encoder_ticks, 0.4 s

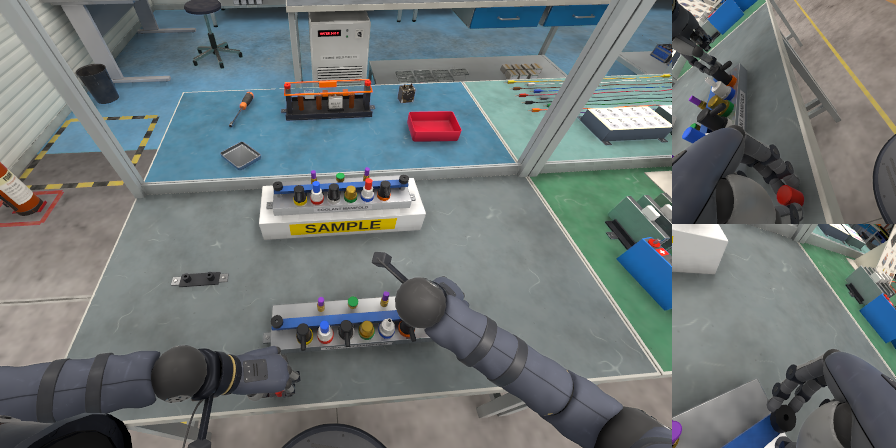R joints 23 27 -59 115 -3 -111 99, 424 -147 67, 0 0 -100, 71 -71 0, 21, tips 3 29 122, 27 58 123, 2 72 125, -10 43 57, -22 41 52. L joints 5 64 -66 130 27 -32 1, 236 141 21, 1 -4 -100, -38 93 -4, 12, tips 15 -33 125, 24 -60 126, 7 -61 126, -10 -40 66, -21 -39 59. Torso joints 849. Base. Camera 126 13 694, 62 8 -78, 14 -99 0
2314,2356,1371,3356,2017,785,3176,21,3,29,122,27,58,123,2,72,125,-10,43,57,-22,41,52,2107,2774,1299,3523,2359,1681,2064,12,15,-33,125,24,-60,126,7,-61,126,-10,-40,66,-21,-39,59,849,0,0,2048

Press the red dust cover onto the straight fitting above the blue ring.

2317,2358,1374,3359,2019,777,3170,31,14,24,124,23,71,125,6,70,125,-10,40,65,-21,39,58,2108,2780,1300,3527,2362,1681,2064,0,17,-53,118,22,-52,123,6,-52,122,-10,-40,63,-21,-39,57,849,0,0,2047
